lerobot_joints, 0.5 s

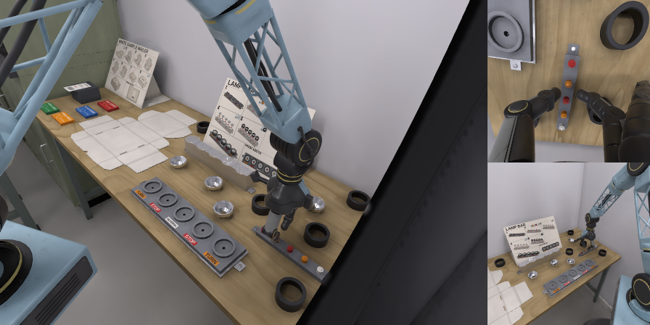R joints 56 34 10 115 -10 32 -18, 459 -438 916, 0 0 -100, 94 -35 1, 26, tips 0 -26 176, 30 121 160, 0 23 178, -30 121 160. Torso joints 528. Camera -55 -470 1487, 79 22 -58, 30 -95 4
{"j1.pos": 55.6, "j2.pos": 33.7, "j3.pos": 9.8, "j4.pos": 114.6, "j5.pos": -10.2, "j6.pos": 32.1, "j7.pos": -18.2, "grip.pos": 17, "thumb_x.pos": 0.0, "thumb_y.pos": -26.0, "thumb_z.pos": 176.1, "index_x.pos": 30.3, "index_y.pos": 120.9, "index_z.pos": 160.4, "middle_x.pos": 0.0, "middle_y.pos": 23.2, "middle_z.pos": 178.2, "ring_x.pos": -30.3, "ring_y.pos": 120.9, "ring_z.pos": 160.4, "t1.pos": 527.6}

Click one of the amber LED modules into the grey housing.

{"j1.pos": 54.5, "j2.pos": 35.6, "j3.pos": 9.1, "j4.pos": 115.3, "j5.pos": -10.7, "j6.pos": 29.5, "j7.pos": -17.2, "grip.pos": 17, "thumb_x.pos": 0.0, "thumb_y.pos": -26.0, "thumb_z.pos": 176.2, "index_x.pos": 30.3, "index_y.pos": 125.3, "index_z.pos": 156.0, "middle_x.pos": 0.0, "middle_y.pos": 23.5, "middle_z.pos": 178.3, "ring_x.pos": -30.3, "ring_y.pos": 125.4, "ring_z.pos": 156.0, "t1.pos": 527.6}
